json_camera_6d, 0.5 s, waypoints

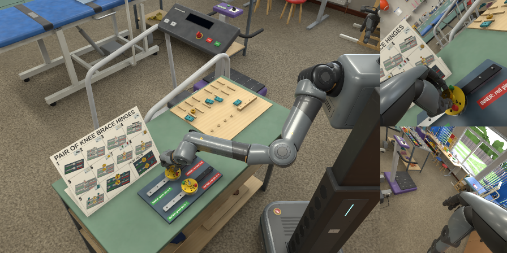R 819 -428 1400, 0 72 69, 34 -66 68, 96, tips 17 -13 122, 29 106 123, 6 107 125, -18 107 121. L -80 183 1329, -1 72 69, 69 50 -52, 18, tips 20 -29 123, 25 -67 125, 6 -61 124, -14 -43 56. Base. Camera 1142, 0 -72 -70
{"right": {"position": [0.819, -0.428, 1.400], "rotation": [-0.942, -0.230, 0.244, 0.335, -0.656, 0.676], "gripper": 0.096, "thumb": [0.017, -0.013, 0.122], "index": [0.029, 0.106, 0.123], "middle": [0.006, 0.107, 0.125], "ring": [-0.018, 0.107, 0.121]}, "left": {"position": [-0.080, 0.183, 1.329], "rotation": [0.724, -0.473, 0.503, 0.690, 0.503, -0.520], "gripper": 0.018, "thumb": [0.020, -0.029, 0.123], "index": [0.025, -0.067, 0.125], "middle": [0.006, -0.061, 0.124], "ring": [-0.014, -0.043, 0.056]}, "base": [0.000, 0.000, 0.000]}

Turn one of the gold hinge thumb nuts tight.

{"right": {"position": [0.819, -0.429, 1.401], "rotation": [-0.942, -0.229, 0.245, 0.336, -0.656, 0.676], "gripper": 0.096, "thumb": [0.017, -0.013, 0.122], "index": [0.029, 0.106, 0.124], "middle": [0.006, 0.107, 0.125], "ring": [-0.018, 0.107, 0.121]}, "left": {"position": [-0.080, 0.183, 1.329], "rotation": [0.711, -0.482, 0.512, 0.703, 0.495, -0.511], "gripper": 0.004, "thumb": [0.019, -0.065, 0.107], "index": [0.023, -0.044, 0.116], "middle": [0.006, -0.046, 0.116], "ring": [-0.013, -0.042, 0.056]}, "base": [0.000, 0.000, 0.000]}
